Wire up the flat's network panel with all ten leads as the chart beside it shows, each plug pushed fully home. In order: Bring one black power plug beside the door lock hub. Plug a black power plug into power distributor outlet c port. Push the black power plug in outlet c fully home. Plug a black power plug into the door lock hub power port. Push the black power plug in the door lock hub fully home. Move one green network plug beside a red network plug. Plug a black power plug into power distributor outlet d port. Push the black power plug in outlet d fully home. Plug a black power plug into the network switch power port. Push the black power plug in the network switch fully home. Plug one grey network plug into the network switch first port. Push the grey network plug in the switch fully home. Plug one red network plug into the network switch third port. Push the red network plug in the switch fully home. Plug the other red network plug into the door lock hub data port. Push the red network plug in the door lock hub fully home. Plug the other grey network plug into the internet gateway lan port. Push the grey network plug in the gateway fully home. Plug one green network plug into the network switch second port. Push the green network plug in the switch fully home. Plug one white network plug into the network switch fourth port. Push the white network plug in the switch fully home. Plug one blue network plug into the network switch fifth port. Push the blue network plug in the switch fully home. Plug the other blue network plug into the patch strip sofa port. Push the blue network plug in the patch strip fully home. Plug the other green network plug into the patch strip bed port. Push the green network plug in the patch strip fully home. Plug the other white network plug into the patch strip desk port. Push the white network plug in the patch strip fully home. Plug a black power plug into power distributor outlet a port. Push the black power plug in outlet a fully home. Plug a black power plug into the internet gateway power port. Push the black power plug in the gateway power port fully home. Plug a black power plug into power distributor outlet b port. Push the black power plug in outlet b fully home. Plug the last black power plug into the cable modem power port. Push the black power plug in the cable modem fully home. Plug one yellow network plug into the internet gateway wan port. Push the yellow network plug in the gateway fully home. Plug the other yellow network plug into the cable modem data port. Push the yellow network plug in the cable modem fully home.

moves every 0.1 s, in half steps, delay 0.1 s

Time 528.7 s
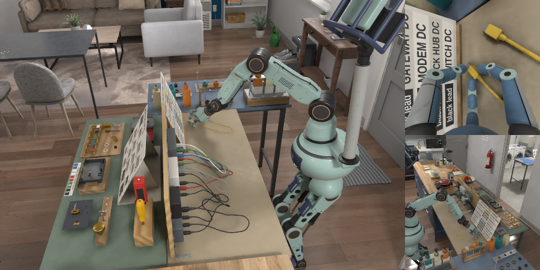C535 R480772683439568541556573461026t500479646i518509646m482509646e563658635

hold
Rt500505500i496499500m504499500
Rt500506499i495499500m505498500
Rt500506500i495499500m505498500
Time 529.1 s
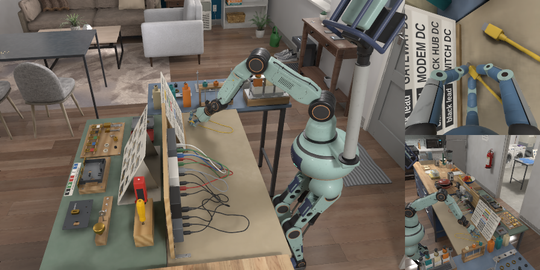C535 R480772683439568541556573461016t500485647i515507646m486507647e563659635

Rt500505500i500502500m501501500
Rt500505500
Rt500505500m500502499
Rt500505500i500502500
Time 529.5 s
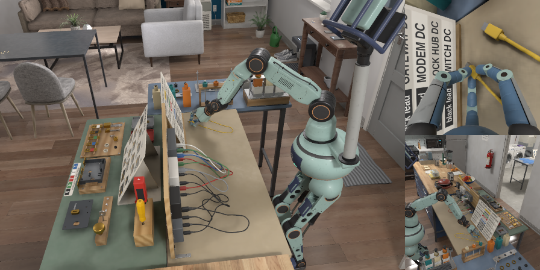C535 R480772683439568541556573461012t500490647i515507646m486507647e563659635

Rt500502499i499501500m502500499
Rt500505497i492497497m509496496
Rt500510494i486493493m515492492
Rt500513492i482491490m518490489
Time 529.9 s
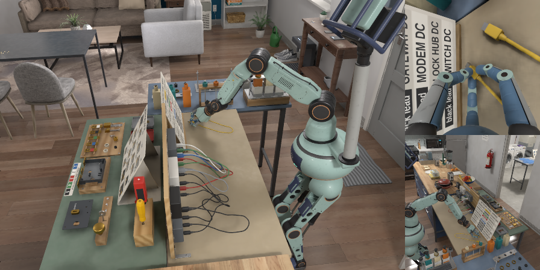C535 R480772683439568541556573461009t500493646i514507646m487507646e563659635

hold
Rt500510494
Rm518492490
Ri483493490
Rt500508495m517492490
R500498502t500508496i484494491m516493491
